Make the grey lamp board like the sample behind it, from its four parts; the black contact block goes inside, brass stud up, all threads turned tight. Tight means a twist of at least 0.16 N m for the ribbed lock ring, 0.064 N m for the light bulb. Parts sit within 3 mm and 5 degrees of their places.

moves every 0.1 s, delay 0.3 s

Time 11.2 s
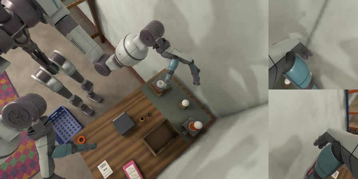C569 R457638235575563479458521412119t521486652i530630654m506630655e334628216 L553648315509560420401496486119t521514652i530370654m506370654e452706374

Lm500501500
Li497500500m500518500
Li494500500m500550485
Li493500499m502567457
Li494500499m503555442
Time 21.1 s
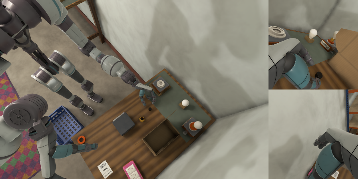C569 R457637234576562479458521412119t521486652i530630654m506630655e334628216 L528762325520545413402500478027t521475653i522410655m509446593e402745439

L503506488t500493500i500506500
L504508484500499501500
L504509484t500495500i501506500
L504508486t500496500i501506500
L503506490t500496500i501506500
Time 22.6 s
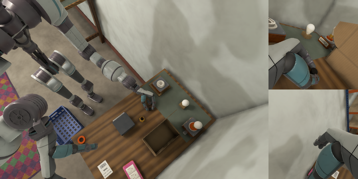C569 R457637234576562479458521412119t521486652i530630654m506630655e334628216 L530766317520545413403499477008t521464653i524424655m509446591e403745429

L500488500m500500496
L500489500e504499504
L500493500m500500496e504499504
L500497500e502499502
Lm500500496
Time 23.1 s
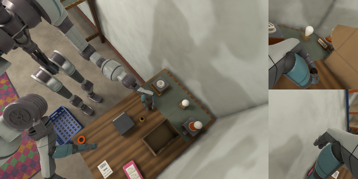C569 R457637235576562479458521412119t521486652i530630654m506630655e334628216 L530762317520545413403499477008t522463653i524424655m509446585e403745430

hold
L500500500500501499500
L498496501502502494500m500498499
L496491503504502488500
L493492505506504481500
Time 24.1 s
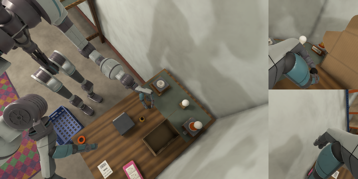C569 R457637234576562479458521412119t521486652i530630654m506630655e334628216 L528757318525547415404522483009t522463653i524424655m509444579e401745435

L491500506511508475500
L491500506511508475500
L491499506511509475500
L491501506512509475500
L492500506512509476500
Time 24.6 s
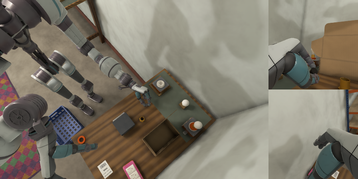C569 R457637234576562479458521412119t521486652i530630654m506630655e334628216 L523756322539547421428569506009t522463653i524424655m509444579e399745442

L493501506512509476500
L493501507512509476500
L493501507513510476500e515493517
L494501506513510477500e517492517
L495502506513509477500e518492518
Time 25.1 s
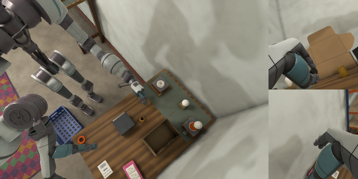C569 R457637235576562479458521412119t521486652i530630654m506630655e334628216 L519756325549544425469589532009t522463653i524424655m509444579e402743450

L494503507513509476500
L494503507513510476500
L495502507512509476500
L494504507512509476500
L494505506513509476500
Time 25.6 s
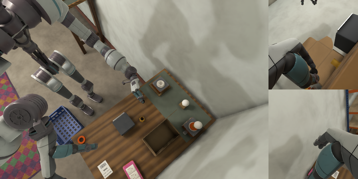C569 R457637235575562479458521412119t521486652i530630654m506630655e334629216 L515757329555539426516582555009t522463653i524424655m509444579e410740459

L496504506513508476500
L495505507513507476500
L494508507513507476500
L495508507514506476500
L495509506513506477500e507491514
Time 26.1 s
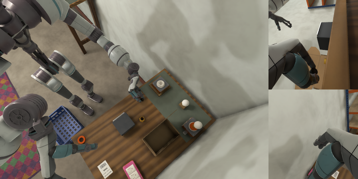C569 R457637235576562479458521412119t521486652i530630654m506630655e334628216 L512759332559530425553555565009t522463653i524424655m509444579e418734467

L496511506510504481500
L496511504507503487500
L498506501504501494500
hold
hold
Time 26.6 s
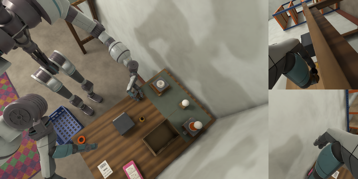C569 R457637235576562479458521412119t521486652i530630654m506630655e334628216 L510763336563520425576506565009t522463653i524424655m509444579e421730474

hold
L500503500
L500505500
L500505500
L500504500
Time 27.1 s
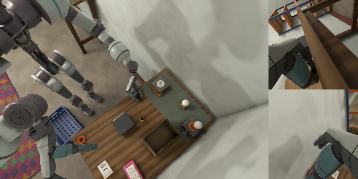C569 R457637235576562479458521412119t521486652i530630654m506630655e334628216 L509765336563519425576500565009t522463653i524424655m509444579e422730475

hold
hold
hold
L501500500500500499500t501496499i501505499
L500500500499500499500t501500500i500501500
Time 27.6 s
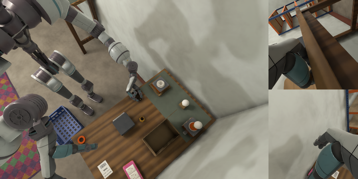C569 R457637234576562479458521412119t521486652i530630654m506630655e334628216 L509767336563519425576500564009t522463653i524424655m509444579e421730474

L500500500t500501500i500499500
hold
L500499500t500501500i500499500
L500499500t500501500i500499500
L500499500t500505500i499495500m500500501
L499497501t500508500i499491499m500499504
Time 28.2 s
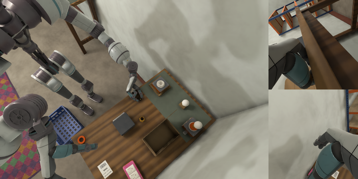C569 R457637234576562479458521412119t521486652i530630654m506630655e334628216 L509767336563518425576500565011t522465653i523422655m509444579e420731474

L496491505498500503500t500510500i499489499m500502508
L493486510495498508500t500511500i499488500m500504507
L493485512490496515500t500509500i499491500m500502509
L494487512487494521500t500505500
L497488510485493525500t500501500m499499505
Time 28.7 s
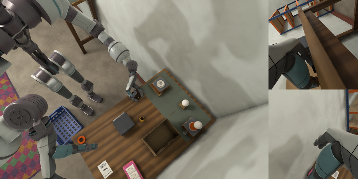C569 R457637234576562479458521412119t521486652i530630654m506630655e334628216 L508764338563519425576504565024t522473653i522412655m509445585e420730475

L499490509484493526500
L500493507484492526500
L500494506484491526500
L501494506485491526500
L501495505485491525500
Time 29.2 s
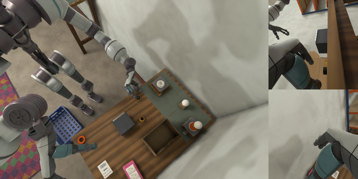C569 R457637235576562479458521412119t521486652i530630654m506630655e334628216 L506759343562526426560544567033t522479653i522405655m508446593e410733477

L500497504486490525500
L500498503486490526500
L501498502486490526500e474508487
L501499501486490526500
L501499501487490526500
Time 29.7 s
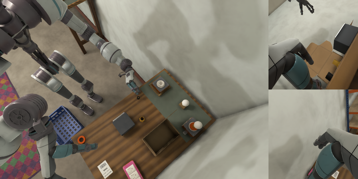C569 R457637235576562479458521412119t521486652i530630654m506630655e334628216 L506756346558537428514583554033t522479653i522405655m508446593e398737473

L500501501488490526500
L501501500488490526500
L501501500488490526500
L501501500488490526500
L502501500489490527500
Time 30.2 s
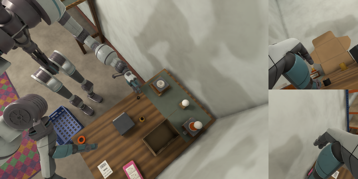C569 R457637235576562479458521412119t521486652i530630654m506630655e334628216 L507756347550547427462587531033t522479653i522405655m508446593e387740469

L502502500490490527500
L502502500490490527500
L502503500491491527500
L503503500492491528500e502502494
L503503500493491528500
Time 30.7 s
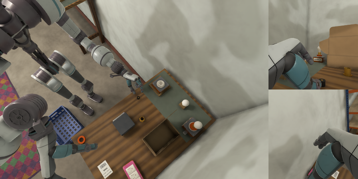C569 R457637234576562479458521412119t521486652i530630654m506630655e334628216 L507757347539553424424565506033t522479653i522405655m508446593e381741465

L503502500493491528500
L503502500495493524500
L503501500497495518500
L501501500499497510500
hold
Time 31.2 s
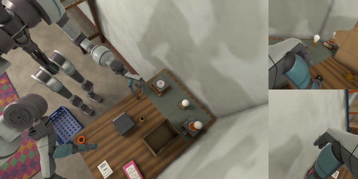C569 R457637235576562479458521412119t521486652i530630654m506630655e334628216 L508759347521556420402512483033t522479653i522405655m508446593e382743461

L500500500
hold
L500501499t500497500i500502500
L499504496501499500500t500494500i500505500
L498507491502499500500e496503489
L498508489502499500500t499495500i500505500e499503490
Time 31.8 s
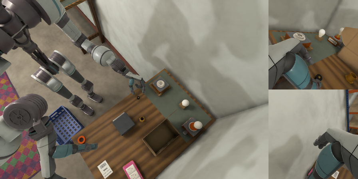C569 R457637235576562479458521412119t521486652i530630654m506630655e334628216 L508759347517557420402500479033t522479653i522405655m508446593e384743458

L499509489t500496500i501505500e502502493
L500509490501499500500t500496500i501505500e505501496
L502507491t500496500i500505500e507500498
L502506493t500496500i500505500e505500497
L501505494t500496500i500505500e502501495
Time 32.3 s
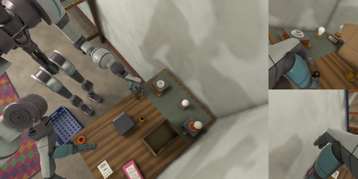C569 R457637234575562479458521412119t521486652i530630654m506630655e334628216 L507763343518559421402500478024t521472653i522411655m508446593e383745454

L500503496t500495500i501505500
Lt500495500i501505500
Lt500495500i501505500
Lt500495500i500505500
Lt500498500i500502500
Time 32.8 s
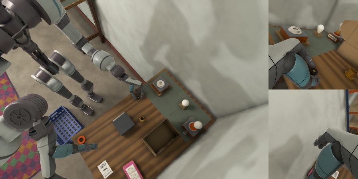C569 R457637234575562479458521412119t521486652i530630654m506630655e334628216 L508766339518560422403500477014t522467654i523418655m508446593e385745452

Lt500497499i500503499m500499499
L500500500t500493498i501507498m501500497
Lt500490497i501509497m501501496
L500498500m500500496
L500495500i501510497m500500496
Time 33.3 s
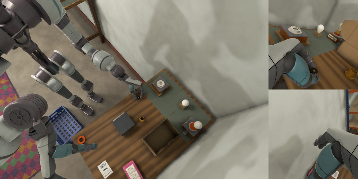C569 R457637235576562479458521412119t521486652i530630654m506630655e334628216 L508766339519559422403500477009t522463654i524422655m508446593e385745452

L500492500t501491498m500500496
L500489500m500500496
L500488500
L500489500t501490498m500500496
L500493500
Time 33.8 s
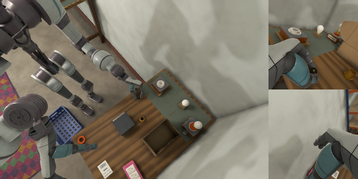C569 R457637235576562479458521412119t521486652i530630654m506630655e334628216 L508764339519559422403500477007t521462653i523423655m509446587e386745452

Lm500500496
hold
hold
L505492503500499500500m500498498
L512485507500498500500
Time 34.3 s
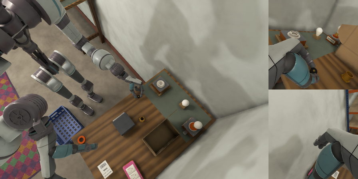C569 R457637235576562479458521412119t521486652i530630654m506630655e334628216 L508760339519560422403500477007t521462653i524423655m509446581e386745452

L526483514500496500500e517498501
L538485522500494501500e522498500
L547484527499492500500e526498498
L551484530500491500500e527497496
L552483530500491500500e529496493
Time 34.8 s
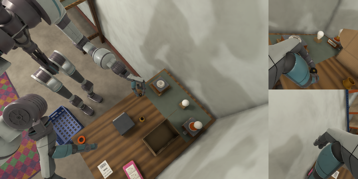C569 R457637234576562479458521412119t521486652i530630654m506630655e334628216 L514755343521560422403500474008t521462653i524423655m509444578e390744452

L551483528500491500500e528496492
L542492525500492500500e523497493
L534497520500493500500e516498493
L521504512500495500500e508499494
L510509506
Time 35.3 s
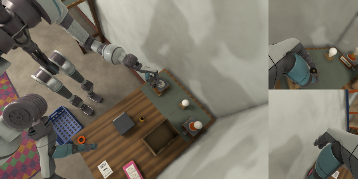C569 R457636235576562479458521412119t521486652i530630654m506630655e334628216 L538747356531559425408499461008t521462653i524423655m509444578e405742450

L502509502
hold
hold
hold
L500503500500500499500
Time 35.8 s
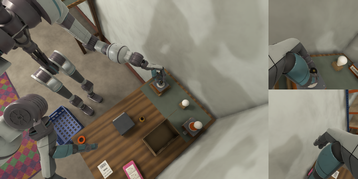C569 R457637235575562479458521412119t521486652i530630654m506630655e334628216 L551748364537559428411499454008t521462653i524423655m509444578e410742449

L500505500
L499505501
L500504501
L500504500
L500504500
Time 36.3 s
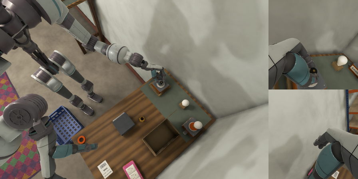C569 R457637234576562479458521412119t521486652i530630654m506630655e334628216 L551749364537558428411500454008t521462653i524423655m509444578e409742448

L500503500
L500502500
L500501500
L500502500
hold
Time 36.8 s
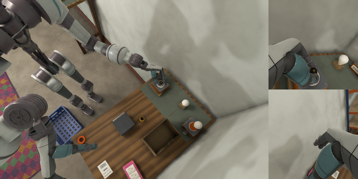C569 R457637235576562479458521412119t521486652i530630654m506630655e334628216 L551751364537558428411500454008t521462653i524423655m509444578e409742448

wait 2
Lt501495499i501504499
L500501500501500501500t499500500i500500501
Lt500501500i500499500
hold
Lt500501500i499498500
L501500500i499498500
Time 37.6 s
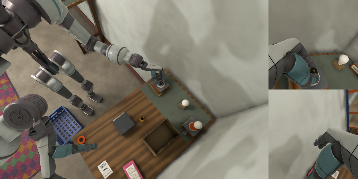C569 R457637234576562479458521412119t521486652i530630654m506630655e334628216 L551751364537559428411500454009t522462654i524423655m509444578e409742448

L500499500t500505500i499493500m500500501
L500497500t500509499i498488500m500500502
L500492502500501500500t500511499i498483500m500502509
L499487503499503499500t500511500i498485500m500501507
L497486500499503499500t500510500i499490500m500500507
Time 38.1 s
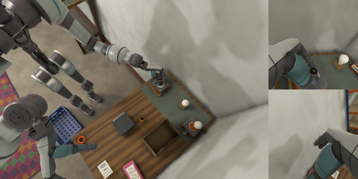C569 R457637234576562479458521412119t521486652i530630654m506630655e334628216 L551751364537559428411500454012t521465654i523421654m509444578e409742448

L493489494500504500500t500506500i500497500m500500507
L486492483500505500500
L480497474500505500500e496501498
L472503463500506500500m500500502e492504492
L467504456500508500500e491505488
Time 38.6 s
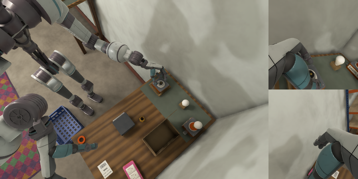C569 R457637235576562479458521412119t521486652i530630654m506630655e334628216 L549745364534558426409500458036t521480653i521402655m509445588e410741452

L464508453500508501500e489505486
L463507452499508500500e489505486
L462508454499509500500
L462510456499509500500
L468507458499508500500e498501495
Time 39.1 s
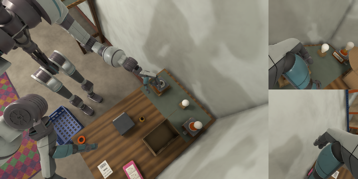C569 R457637234575562479458521412119t521486652i530630654m506630655e334628216 L536746346526559423405500468037t521481653i521403655m509446593e406743447

L472510461499507500500e507498500
L482513467499505500500e506499495
L491515470e509499491
L498515474e514498492
L502514479500501500500e513498492
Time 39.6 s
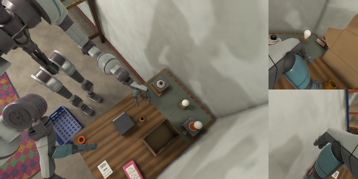C569 R457637234576562479458521412119t521486652i530630654m506630655e334628216 L515751320514558420402500483037t521481653i521403655m509446593e403744442

L503512484e512498494
L502508488e514496499
L501505494e510497501
hold
hold
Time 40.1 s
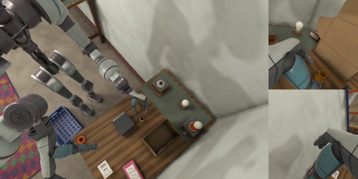C569 R457637234576562479458521412119t521486652i530630654m506630655e334628216 L513758307512557419401500485037t521481653i521403655m509446593e409744437

hold
hold
hold
L500504496500498500500t500496500i500503500e498501494
L500507491500496500500t500495500i500505500e497502488
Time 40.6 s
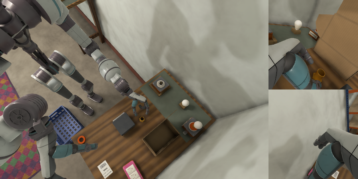C569 R457637234576562479458521412119t521486652i530630654m506630655e334628216 L513759305512557419401500485037t521481653i521403655m509446593e411743437

L500508488500496500500e499501487
L501507488t500496500i500505500e502500489
L502506490500499500500t500496500i501505500e505499493
L501506492i501505500e507498496
L501505493t500496500i500505500e508498498
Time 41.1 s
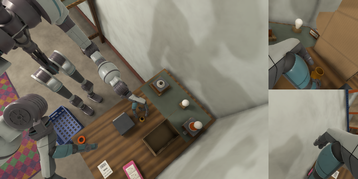C569 R457637234576562479458521412119t521486652i530630654m506630655e334628216 L514762302516557419402500481030t521477653i522407655m509446593e410743434

L501503494t500496500i500504500e508497499
L501503497t500496500i500504500e505499500
Lt500496500i501505500e503499500
Lt500496500
Lt500496500i501505500
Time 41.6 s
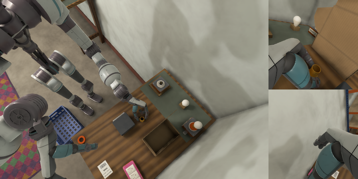C569 R457637235575562479458521412119t521486652i530630654m506630655e334628216 L514765298516557419402500481021t521471653i522414655m509446593e414742432

Lt500496500i500504500
Lt500496500i500504500
L500499500t500498499i500502499
L500496500t500495499i501505499m500500498
L500492500t500491498i501508498m500501496
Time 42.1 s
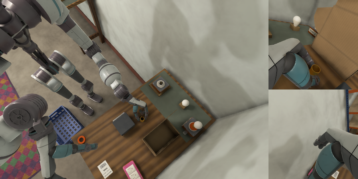C569 R457637235576562479458521412119t521486652i530630654m506630655e334628216 L515765297516557419402500481014t522467653i523420655m509446593e415742432

L500488500i501508498
L500487500t501490498i501509498m500500496
L500489500m500500496
L500494500m500500496
Lm500500496
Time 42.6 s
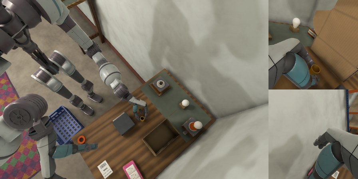C569 R457637235576562479458521412119t521486652i530630654m506630655e334628216 L515761298516557419402500481012t521466653i523421655m509446589e415742432

L500499500
Lm500500496
hold
Lm500500496
L501497503500499500500e502499502
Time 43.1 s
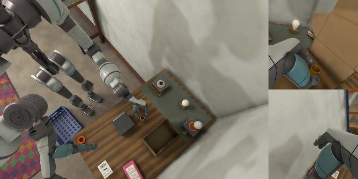C569 R457637234576562479458521412119t521486652i530630654m506630655e334628216 L515758298516557419402500481012t521466653i523421655m509446584e416742432

L504491508500498500500e503499505
L509487518500496500500m500498499e502499510
L515488531500494501500
L522489543500492500500
L526490551500491500500e497499523
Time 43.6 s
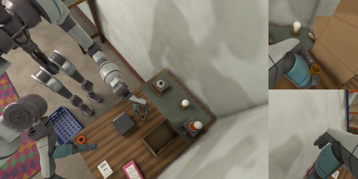C569 R457637234576562479458521412119t521486652i530630654m506630655e334628216 L516756300518557420402500479012t521466653i523421655m509446579e416742433

L527489554500490500500e499498524
L528488554500489500500e499497522
L528487553500489500500e499497519
L529486552500489500500e501496517
L528488552500489501500e502497515
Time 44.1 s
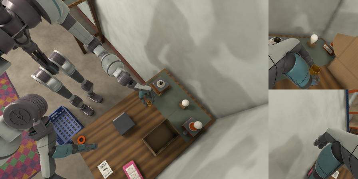C569 R457637235576562479458521412119t521486652i530630654m506630655e334628216 L529750325530557424407499463013t521466653i523421655m509444579e415741444

L529486551500489500500e503496513
L526490547500490500500e503496511
L523493539500491500500e502497508
L516502528501493500500e500499504
L509508516501496500500e498501501
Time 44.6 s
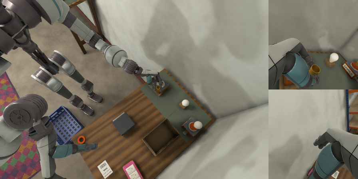C569 R457637235576562479458521412119t521486652i530630654m506630655e334628216 L545743354544557431416498446013t521466653i523421655m509444579e416739454

L504508507500498500500e497501499
Le498501499
hold
hold
hold
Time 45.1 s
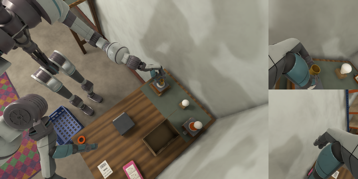C569 R457637234576562479458521412119t521486652i530630654m506630655e334628216 L551745365549557434421498439013t521466653i523421655m509444579e416738457

hold
L501502500
L501503500500500499500
L500504500
L500505500
L500506500
